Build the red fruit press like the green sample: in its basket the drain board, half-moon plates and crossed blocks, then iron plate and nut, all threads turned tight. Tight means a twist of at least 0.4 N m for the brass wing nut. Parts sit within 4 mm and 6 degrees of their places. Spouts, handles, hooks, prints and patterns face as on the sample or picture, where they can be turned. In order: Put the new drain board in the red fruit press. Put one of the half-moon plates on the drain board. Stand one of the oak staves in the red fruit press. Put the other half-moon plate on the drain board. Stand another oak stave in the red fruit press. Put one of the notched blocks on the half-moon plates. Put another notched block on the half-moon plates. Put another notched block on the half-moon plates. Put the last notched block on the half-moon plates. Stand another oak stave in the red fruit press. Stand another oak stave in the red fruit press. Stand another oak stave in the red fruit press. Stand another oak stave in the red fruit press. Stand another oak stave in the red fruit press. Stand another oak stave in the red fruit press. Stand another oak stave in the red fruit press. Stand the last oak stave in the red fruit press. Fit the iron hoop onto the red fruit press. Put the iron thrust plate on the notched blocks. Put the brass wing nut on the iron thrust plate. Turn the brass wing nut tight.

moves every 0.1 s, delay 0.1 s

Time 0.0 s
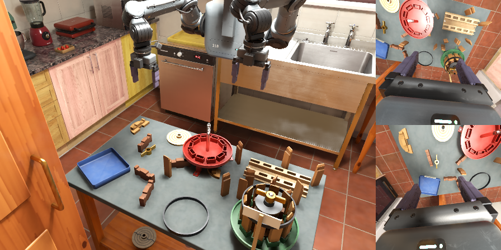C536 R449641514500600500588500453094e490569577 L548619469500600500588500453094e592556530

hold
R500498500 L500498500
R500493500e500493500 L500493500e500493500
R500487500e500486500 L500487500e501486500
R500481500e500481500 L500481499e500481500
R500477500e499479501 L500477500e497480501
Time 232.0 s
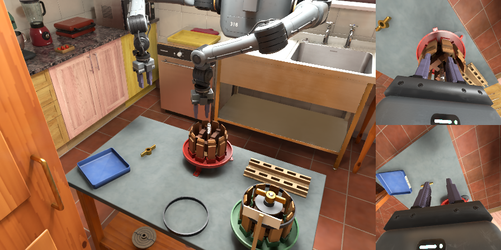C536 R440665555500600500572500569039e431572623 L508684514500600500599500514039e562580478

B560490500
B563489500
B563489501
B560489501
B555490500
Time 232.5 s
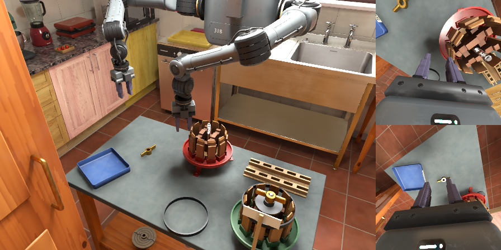C536 R419665529500600500572500569039e410572597 L487684487500600500599500514039e542580452

B548492500
B538494500
B528495500
B517497500
hold
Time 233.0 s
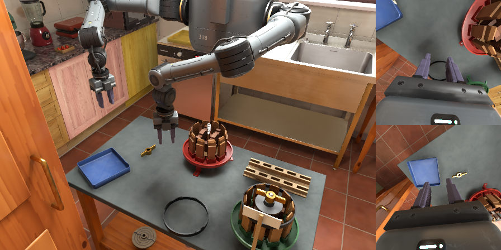C536 R403665509500600500572500569039e394572577 L472684468500600500599500514039e526580433

hold
hold
hold
hold
R503503497500498500500 L502502497500497500500
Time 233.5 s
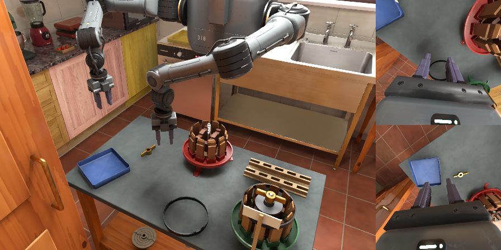C536 R403665509500600500572500569039e394572576 L471684467500600500599500514039e526580432

R508507491500494500500 L505505493500491500500
R518515480500487500500 L512511484500480500500
R527522470500480500482 L517517476500470500482
R533527463500475500500 L521521469500464500500
R535528461500474500500e498505436 L522522467500461500500
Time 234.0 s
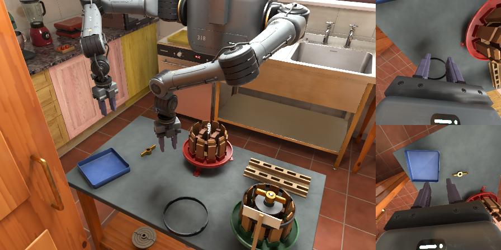C536 R410671500500600500557500582039e391572564 L476689461500600500591500541039e531585428

R536529461500473500500e503508436 L524522467500460500500
R535529461499473500500e509511438 L523522467500460500500
R535529461499474500500 L523523467500460500500
R535529461500474500500 L523523467500459500500
R536529460500473499500 L523523467500459500500
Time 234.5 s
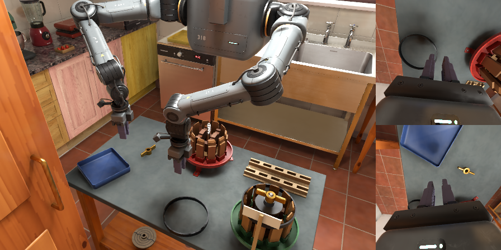C536 R429688479500600500510500599021e394577529 L488701442500600500538500593021e548595420

R536529460500473499500 L523523467499460500500
R535528461499474500500e532517451 L523522468499460500500
R535528461499474500500e537515452 L523522468500460500500
R535529461500473500500 L523522467500460500500
R535529460500473500500 L523522467500461500500
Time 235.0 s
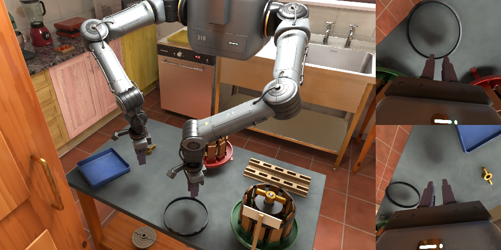C536 R448704457500600500460500592021e410587500 L501714424500600500462500592021e563605418

R535529461499473500500 L521522469500463500500
R535528461499474500500e550527473 L519521473500466500500
R533527463499475500500e551531480 L513522482499476500500
R530527467499477500500e553529485 L508523489499488500500
R520527477499484501500e547525491 L502515497500496501500
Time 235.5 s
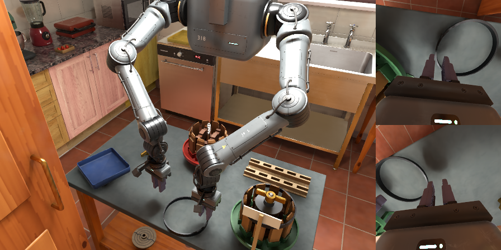C536 R468720435501600501421500561021e438601482 L511726409501600500414500551021e570613421

R510525487500492501500 L500505499
R502516495500497500500 L499500500499500500500
hold
L499500500500500500500
hold
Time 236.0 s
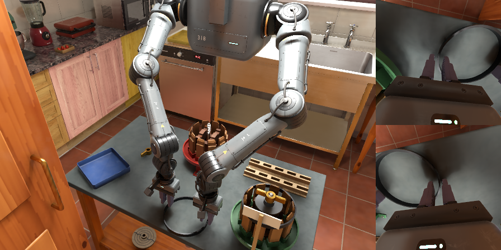C536 R474730428500600501412500547021e454610480 L512730408500600500412500547021e569615422

hold
hold
hold
hold
R500504500e496505499 L499504501e501505499
R500509500 L499509501e499508500
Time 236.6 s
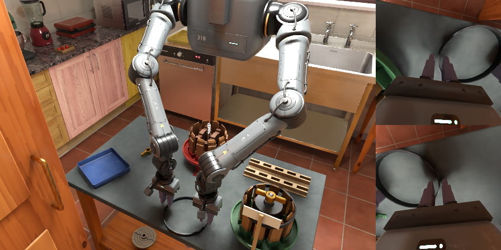C536 R474730428500600500412500547021e454610480 L512730408500600500412500547021e569615422

R500515501 L499515501e495510505
R501517500 L499517500e491509509
R502514500 L499514501
R503507499e509510504 L499507502
R504502497499500501500e506507502 L495501502
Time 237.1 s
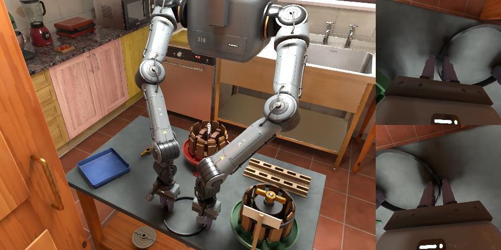C536 R474737428500600500412500547021e459616481 L511737409500600500412500547021e566620425

R506501497 L493500503
R509500496 L492500504
R509500495 L491500505
R510500495 L490500506
R511500495 L490500507
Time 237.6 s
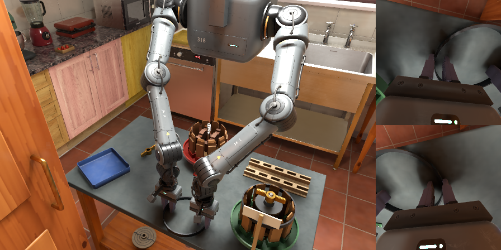C536 R475737427498600501412498548023e464618481 L510737409502600499412502547023e564621426

L490500507
hold
hold
R512494497 L490494507
R512487497 L490486507
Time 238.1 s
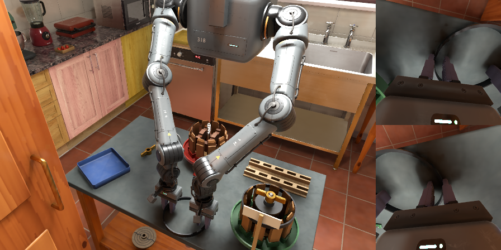C536 R475737427497600501412497547024e466619481 L510737409502600499411503546024e563621426

R510473495 L489472506
R510463494 L489463505
R510467494 L489469505
R511479495 L490480506
R512490497 L490490508
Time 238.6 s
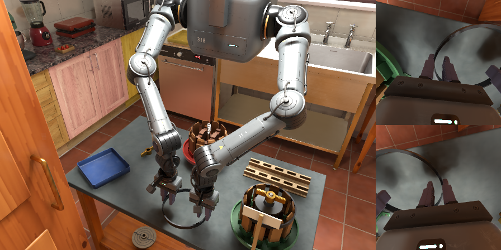C536 R475724427497600501412497547024e452609479 L509724409502600499412503546024e569615421

L490495506
R511497495
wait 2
B499500500
B498500500
B496500500
